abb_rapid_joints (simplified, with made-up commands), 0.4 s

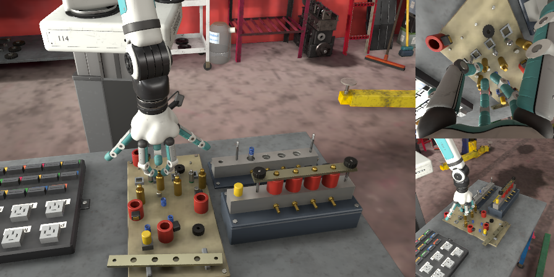R joints -31 33 124 1 23 18, 420 221 937, 0 1 -100, 98 21 0, 23, tips 0 -19 147, 112 -37 130, 11 16 147, -11 16 147, -109 -35 133. Torso joints 804. Camera 1068 368 1477, -81 -5 -58, -6 100 1
MoveAbsJ [-31.3,33.0,124.0,0.8,22.6,18.3], v10, fine, tool0;
g_MoveTo 23.2;
Set_thumb [0.0,-19.5,147.0];
Set_index [112.4,-36.7,129.6];
Set_middle [11.3,15.9,147.1];
Set_ring [-11.4,16.1,146.8];
Set_little [-109.2,-35.2,132.6];
Set_torso [804.2];

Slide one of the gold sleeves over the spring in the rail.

MoveAbsJ [-31.3,35.1,123.5,0.7,21.0,18.4], v40, fine, tool0;
g_MoveTo 23.3;
Set_thumb [0.0,-19.6,147.0];
Set_index [111.8,-35.8,130.0];
Set_middle [11.5,16.0,147.1];
Set_ring [-12.0,15.8,146.8];
Set_little [-112.9,-36.4,128.8];
